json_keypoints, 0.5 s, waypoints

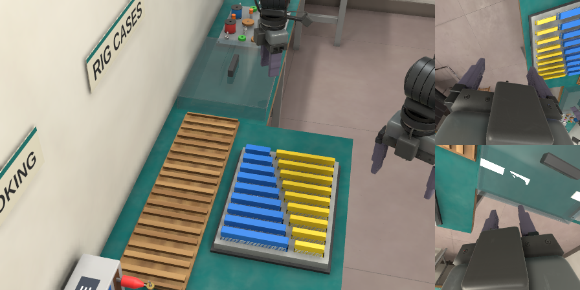R 152 -284 120, 0 1 -100, -55 -83 -1, 45. L 448 209 228, 0 0 -100, 0 -100 0, 94. Base. Camera 1261 413 953, -60 -47 -65, -62 78 1
{"right": {"points": [151.4, -284.9, 240.2, 169.6, -257.2, 120.4, 133.6, -311.3, 120.1]}, "left": {"points": [448.4, 209.1, 348.0, 448.4, 152.1, 228.0, 448.4, 266.1, 228.0]}, "base": [0.0, 0.0, 0.000]}

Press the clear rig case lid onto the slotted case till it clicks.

{"right": {"points": [140.7, -357.9, 236.8, 142.0, -325.0, 116.9, 139.8, -390.0, 116.7]}, "left": {"points": [448.6, 208.8, 348.0, 448.5, 151.8, 228.0, 448.5, 265.8, 228.0]}, "base": [0.3, 0.0, 0.000]}
